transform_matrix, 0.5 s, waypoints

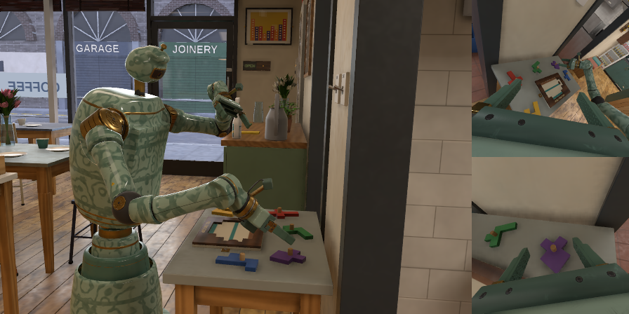R 696 -343 75, 67 42 -61, 53 -85 -1, 85. L 447 125 338, 55 -67 -50, -59 -73 34, 110. Base. Camera 835 -1454 466, -23 96 -16, 97 24 2
right matrix: 0.522 0.531 0.668 0.696 0.318 -0.848 0.425 -0.343 0.791 -0.009 -0.611 0.075; gripper: 0.085
left matrix: 0.595 -0.590 0.546 0.447 -0.106 -0.731 -0.674 0.125 0.797 0.344 -0.498 0.338; gripper: 0.110
base: 0.000 0.000 0.000

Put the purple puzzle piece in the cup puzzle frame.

right matrix: 0.528 0.522 0.670 0.698 0.315 -0.853 0.416 -0.342 0.789 -0.008 -0.615 0.070
left matrix: 0.595 -0.590 0.546 0.447 -0.106 -0.731 -0.675 0.124 0.797 0.344 -0.497 0.338
